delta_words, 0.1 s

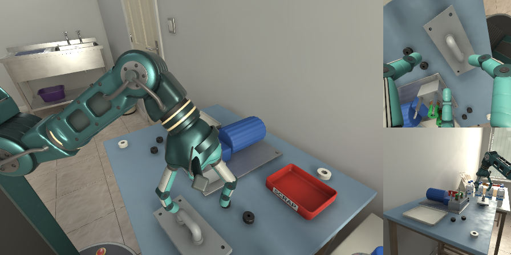R -13 312 264, 0 100 0, -92 0 39, 88, tips 0 -57 153, 43 25 152, -43 25 153. Base. Camera 435, -3 52 85, 100 6 0

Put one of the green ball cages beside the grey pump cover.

R right 1 up 17 away 13 cw 2 close 19t500509500i490494500m510494500
